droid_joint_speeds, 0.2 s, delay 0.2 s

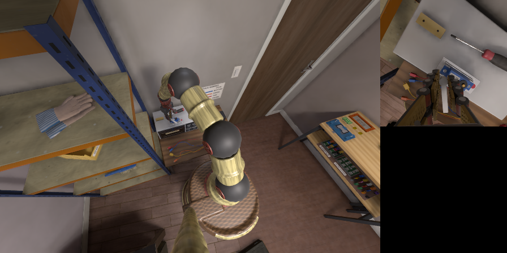R joints -14 35 34 75 0 35 -22, 650 159 95, 1 0 -100, 60 -80 1, 15. Torso joints 439. Base. Camera 44 175 1002, 46 -15 -88, -30 -95 0

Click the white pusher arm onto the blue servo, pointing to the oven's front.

[0.09, 0.00, 0.01, 0.01, -0.09, -0.02, 0.94, 0.94, 0.000, 0.000, 0.000, 0.00]
